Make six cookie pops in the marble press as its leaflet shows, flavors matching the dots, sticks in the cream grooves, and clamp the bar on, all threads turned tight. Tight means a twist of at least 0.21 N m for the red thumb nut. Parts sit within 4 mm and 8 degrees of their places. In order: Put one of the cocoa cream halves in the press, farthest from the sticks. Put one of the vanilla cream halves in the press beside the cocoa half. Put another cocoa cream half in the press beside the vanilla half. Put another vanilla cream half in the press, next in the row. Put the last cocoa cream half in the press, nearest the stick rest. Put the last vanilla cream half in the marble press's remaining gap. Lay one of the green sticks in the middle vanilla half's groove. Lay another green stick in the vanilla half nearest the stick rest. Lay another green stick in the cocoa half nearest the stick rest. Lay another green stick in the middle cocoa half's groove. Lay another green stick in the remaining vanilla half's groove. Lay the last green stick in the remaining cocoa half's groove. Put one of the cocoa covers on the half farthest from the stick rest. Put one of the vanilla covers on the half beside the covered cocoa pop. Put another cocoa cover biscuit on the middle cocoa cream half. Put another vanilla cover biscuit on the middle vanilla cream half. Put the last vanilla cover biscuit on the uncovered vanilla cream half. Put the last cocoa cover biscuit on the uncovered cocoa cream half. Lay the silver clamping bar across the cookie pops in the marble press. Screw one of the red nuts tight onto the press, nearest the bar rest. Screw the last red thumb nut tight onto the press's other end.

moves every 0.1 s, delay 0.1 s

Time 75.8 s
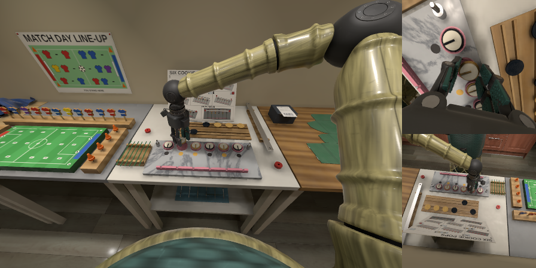C541 R476607368500600502564499577042e583506336

hold
R499500500
hold
hold
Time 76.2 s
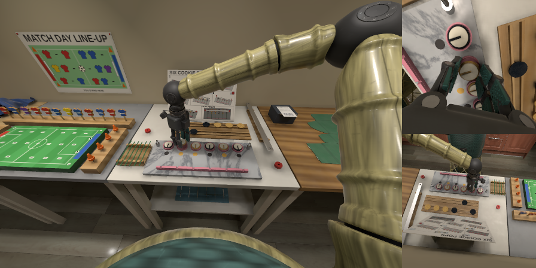C541 R476608366500600501560500580042e584507336

hold
R500506500500501500500
R500511500
R500511500500501500500
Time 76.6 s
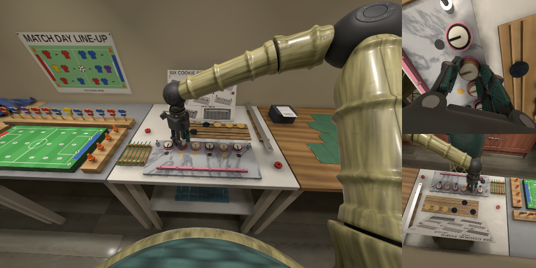C541 R476609366500600501561500579042e584507336

R500507500
R500504500e501504503
R500502500
hold
